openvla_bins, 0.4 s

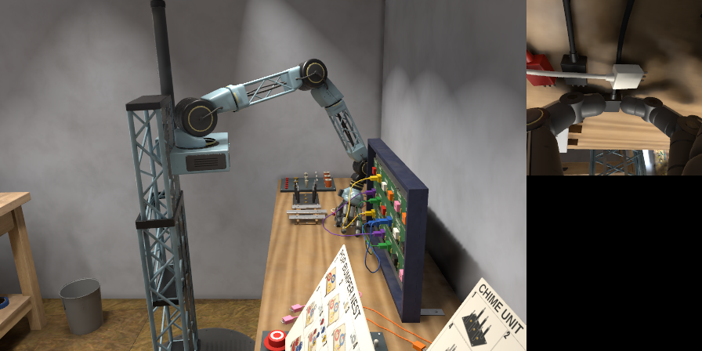R 341 219 1862, -35 93 12, 18 19 -96, 16, tips 0 -22 158, 30 117 163, 0 17 160, -30 111 168. Base. Camera 753, -5 -96 -28

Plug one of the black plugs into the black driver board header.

112 127 119 134 136 106 1 128 129 127 128 126 129 128 127 127 128 126 129 128 128 128
